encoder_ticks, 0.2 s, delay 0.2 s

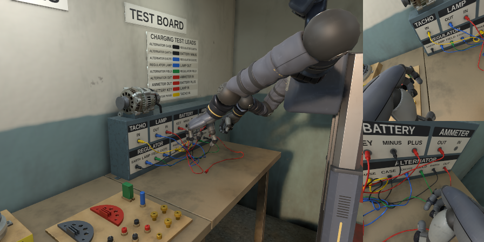R joints 31 31 -66 127 4 -112 129, 427 -113 159, 26 28 -92, 55 -83 -9, 12, tips 17 28 106, 17 66 108, 7 43 74, -10 41 66, -22 39 60. L joints 19 101 -45 134 49 -33 66, 399 332 239, 0 -21 -98, -100 -1 0, 42, tips 15 -8 118, 15 -85 118, 6 -44 75, -10 -40 66, -21 -39 59. Torso joints 812. Base. Camera 145 1113 496, 38 -90 -21, -92 -39 0
2406,2399,1298,3494,2092,768,3512,12,17,28,106,17,66,108,7,43,74,-10,41,66,-22,39,60,2267,3192,1536,3571,2607,1678,2796,42,15,-8,118,15,-85,118,6,-44,75,-10,-40,66,-21,-39,59,812,0,0,2048

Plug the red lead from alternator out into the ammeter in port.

2443,2285,1193,3352,2047,861,3442,12,17,28,106,17,66,108,7,43,74,-10,41,65,-21,39,60,2267,3192,1536,3571,2608,1678,2796,41,15,-8,118,15,-86,118,7,-44,74,-10,-41,66,-21,-39,59,812,0,0,2048
